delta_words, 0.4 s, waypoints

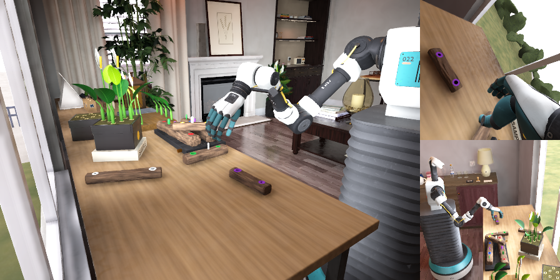R 39 258 809, -25 96 11, -55 -5 -83, 55, tips 15 12 125, 21 82 126, 4 82 126, -13 82 122, -28 83 110. Base. Camera 383, -1 32 95, 100 2 0

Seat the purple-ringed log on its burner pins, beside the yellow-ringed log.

R right 75 down 24 near 115 tipaway 1 cw 19 tipright 3 open 1t500500500i501500500m500501500r500501500 B500500500
